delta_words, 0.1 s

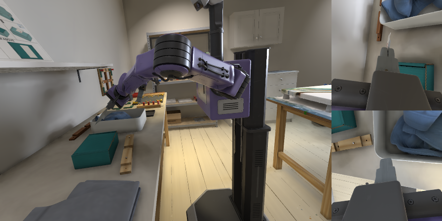R -182 188 1024, -30 89 -35, -16 32 93, 0. L -299 169 833, -65 53 54, 61 79 -4, 0. Base. Camera 363, -2 25 97, 100 9 0

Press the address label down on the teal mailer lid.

R right 1 tipaway 0 open 1 L right 1 up 1 away 1 tipaway 0 close 1 B519501547
